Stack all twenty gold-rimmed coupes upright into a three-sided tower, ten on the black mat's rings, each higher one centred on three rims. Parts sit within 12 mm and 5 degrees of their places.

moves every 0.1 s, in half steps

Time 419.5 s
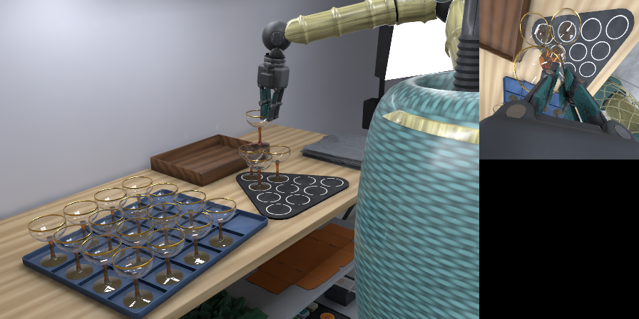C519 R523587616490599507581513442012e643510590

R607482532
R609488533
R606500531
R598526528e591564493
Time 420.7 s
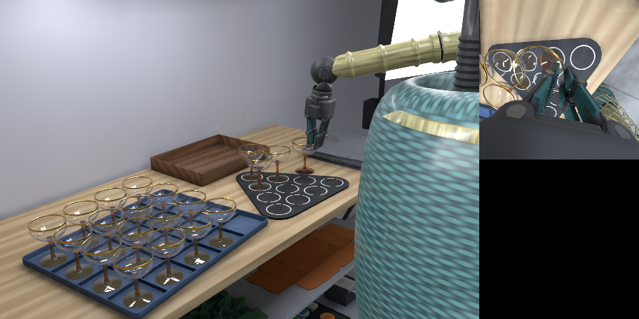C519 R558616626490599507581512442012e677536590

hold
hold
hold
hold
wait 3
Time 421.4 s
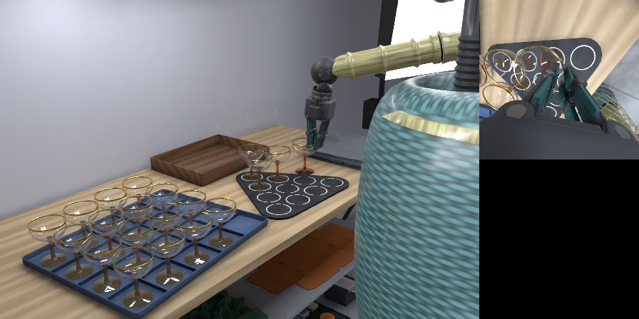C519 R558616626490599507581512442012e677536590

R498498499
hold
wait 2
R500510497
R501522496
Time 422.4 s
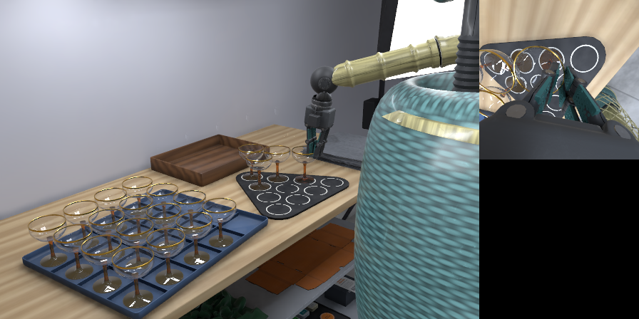C519 R558623626490599507581512442012e676537591

R501506498
hold
hold
hold
R498500499501500498500
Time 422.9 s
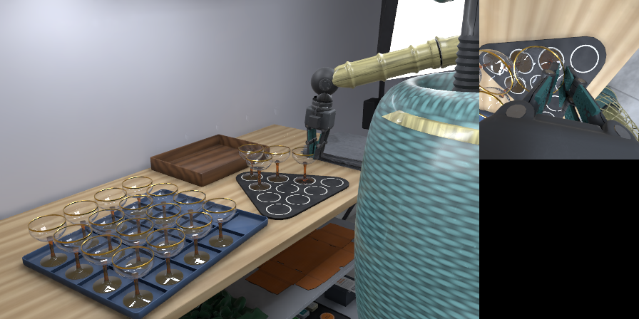C519 R558624626490599507581513442012e676538591

R498500499501500498524
hold
hold
hold
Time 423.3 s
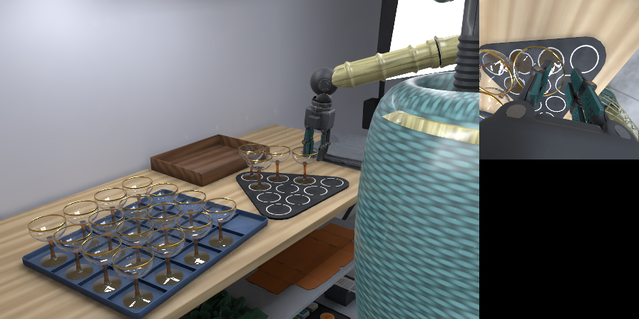C519 R558624626490599508581512442036e676537591

hold
hold
R500480500
R498458496
R485440477e499482494
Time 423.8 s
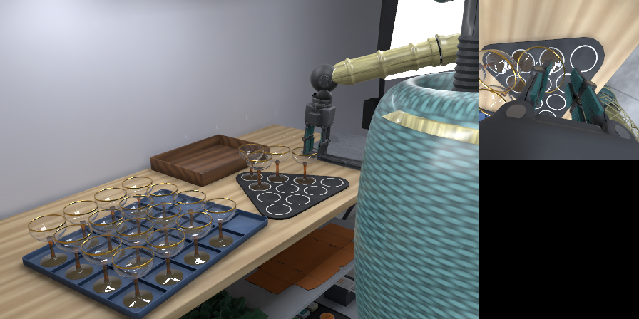C519 R558620626490599508581512442036e677536591

R469438454e485472497
R453456432e467460501
R442478419e452456505
R438494412
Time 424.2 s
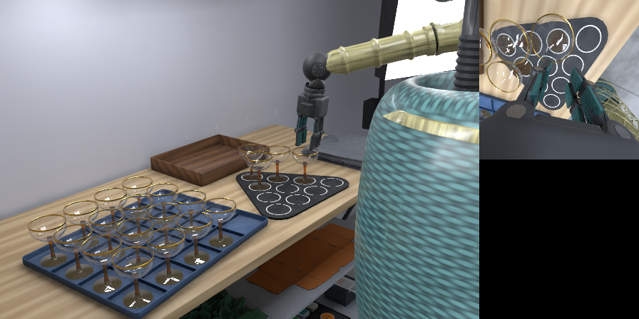C519 R548610613490599508581513442036e670529591

R438498412
R438498412497500500500e433456504
R438496412e430460505
R439498413e426458501
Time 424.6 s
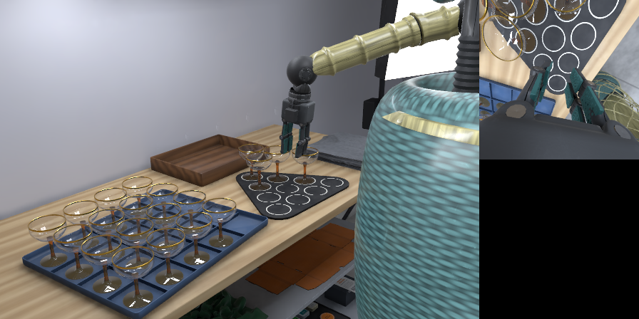C519 R535610594491599507581512442036e656518591

R439498413e418456498
R439498410e416460497
R436496410e414460493
R439498410e414462490
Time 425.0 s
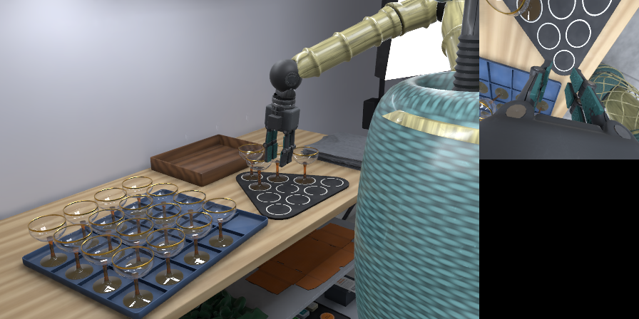C519 R522609575491599507581512442036e638508590

R438498412e409464487
R438498412498500499500e406466484
R438498412e403470481
R438498412e406472477
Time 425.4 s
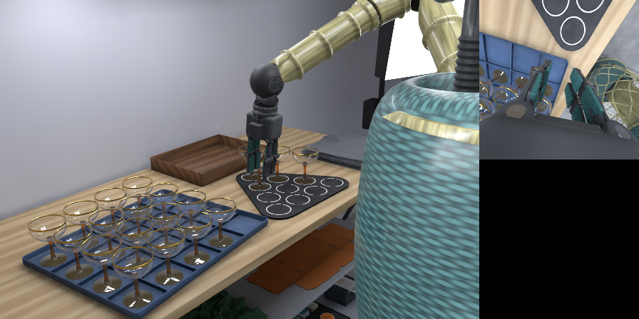C519 R511609558492599507581511442036e617501586

R439498413e406474473
R438500414e406476470
R439502417e409480470
R448510429e419488472
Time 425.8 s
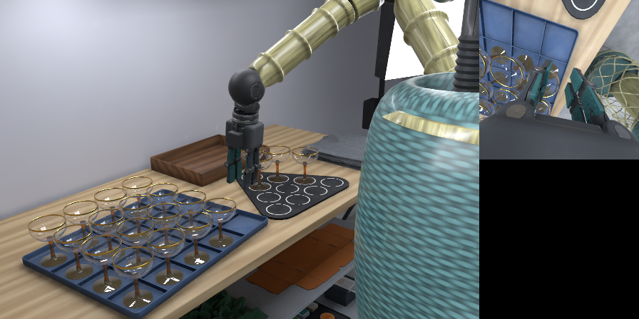C519 R496609538492599507581511442036e597495580

R460518442e433496477
R474522464
R486520482
R495514494
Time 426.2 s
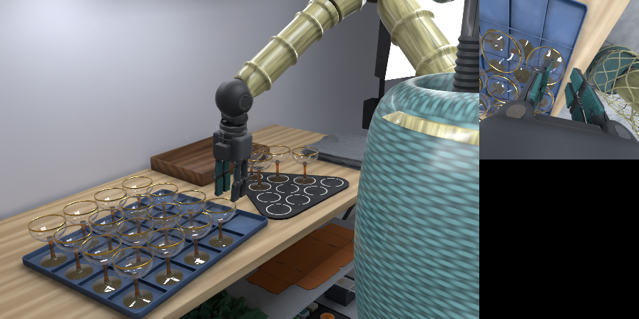C519 R490613529492599507581511442036e585495576

hold
hold
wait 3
R500500500
hold
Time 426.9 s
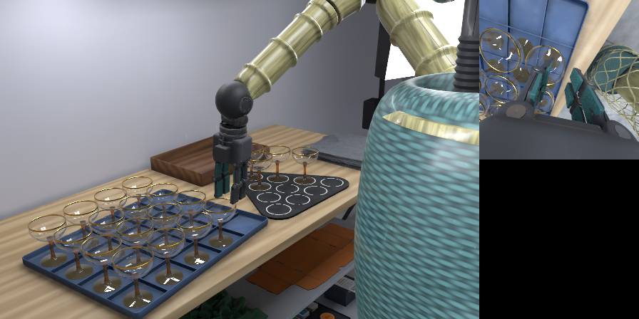C519 R490614529491599506581511442036e585495576

hold
R500514500
R500528500
R500538500
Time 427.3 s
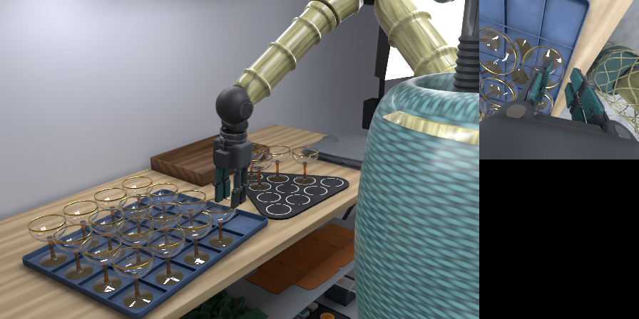C519 R490618529492599506581511442036e583496576

R498538499e480518508
R501532498
R500524500
hold
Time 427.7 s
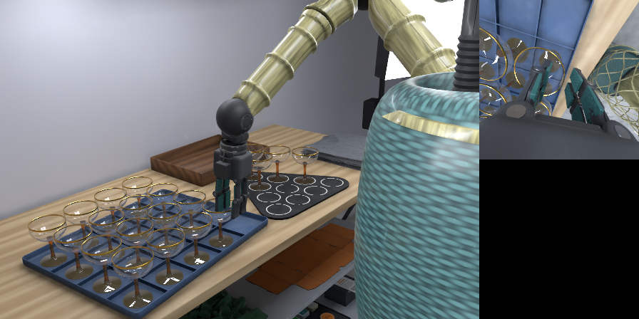C519 R490624529492599506581511442036e580499577

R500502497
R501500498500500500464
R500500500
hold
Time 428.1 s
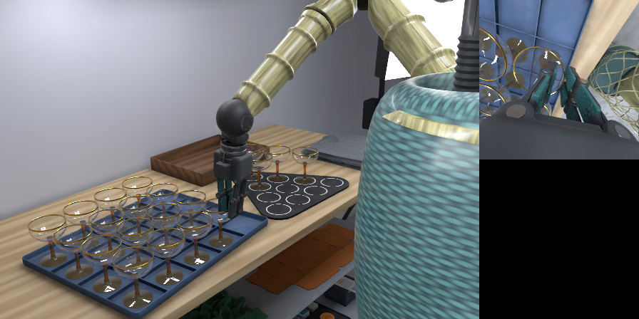C519 R490624529492599506581511442012e579499577

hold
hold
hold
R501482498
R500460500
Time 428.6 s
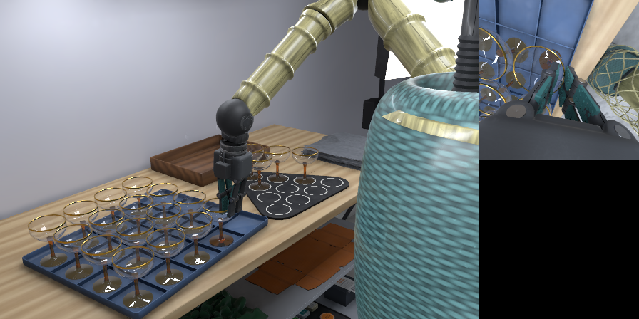C519 R490623529492599506581511442012e580498577

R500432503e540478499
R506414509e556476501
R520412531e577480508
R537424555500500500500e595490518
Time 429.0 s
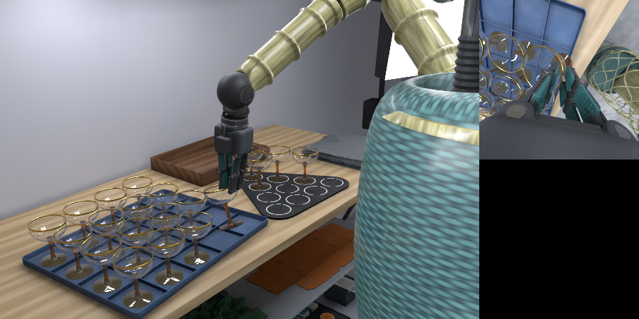C519 R492607532491599506581511442014e592494577

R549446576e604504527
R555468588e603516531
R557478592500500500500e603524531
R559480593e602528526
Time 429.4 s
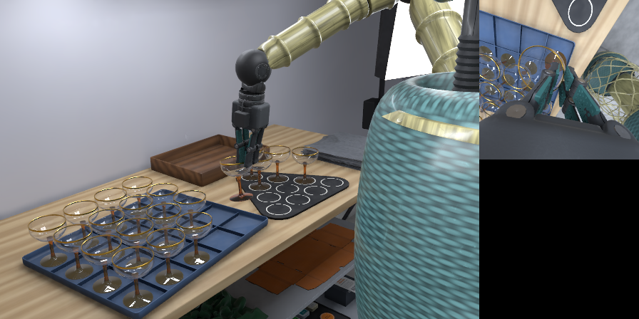C519 R503598550491599506581511442012e614496584

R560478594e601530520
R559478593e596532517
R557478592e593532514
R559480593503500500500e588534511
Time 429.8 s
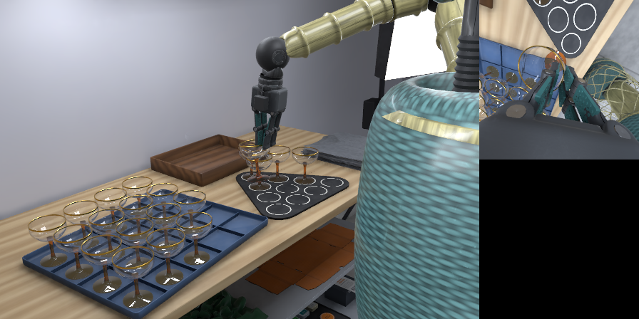C519 R516594570490599506581511442012e635504588

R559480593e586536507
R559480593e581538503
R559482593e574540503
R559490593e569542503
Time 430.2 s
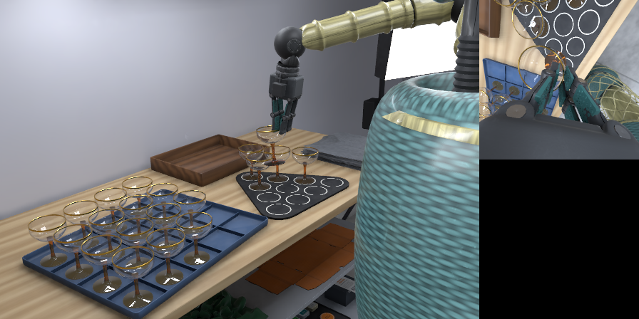C519 R529589590490599506581512442012e653512589

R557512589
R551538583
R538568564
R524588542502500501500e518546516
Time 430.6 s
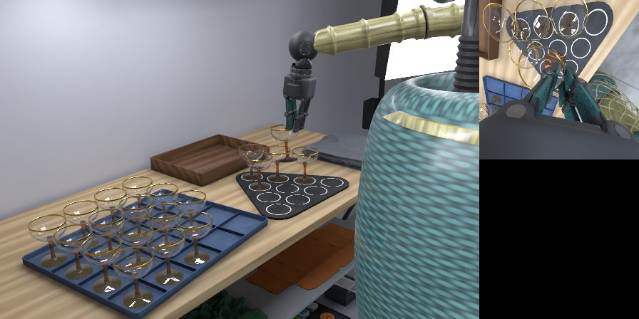C519 R540597607490599506581511442012e663522590

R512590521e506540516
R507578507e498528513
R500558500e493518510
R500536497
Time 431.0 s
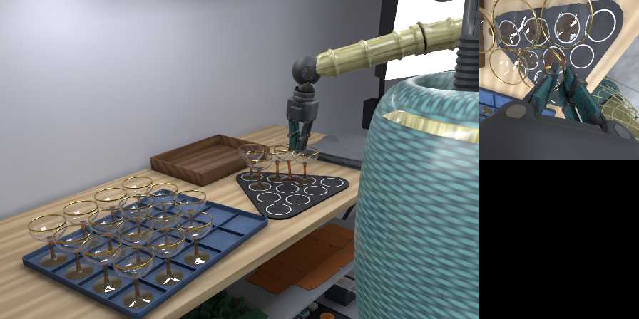C519 R542614610490599507581512442012e664528593

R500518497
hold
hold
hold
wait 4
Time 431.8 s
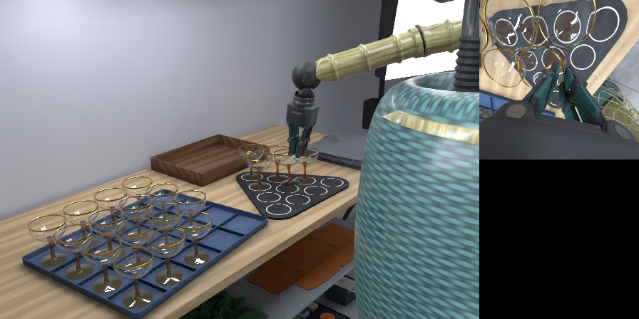C519 R542616610490599507581512442012e663529594

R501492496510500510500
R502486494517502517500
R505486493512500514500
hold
